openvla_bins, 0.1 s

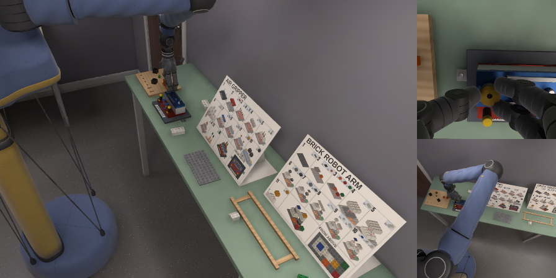R -204 -273 1703, -3 76 65, 41 60 -69, 14, tips 0 -18 176, 15 18 178, -15 18 178. Base. Camera 1004, 4 -76 -65

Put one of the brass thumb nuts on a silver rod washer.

129 128 128 127 157 152 0 128 128 128 128 128 128 128 128 128 128 128 128
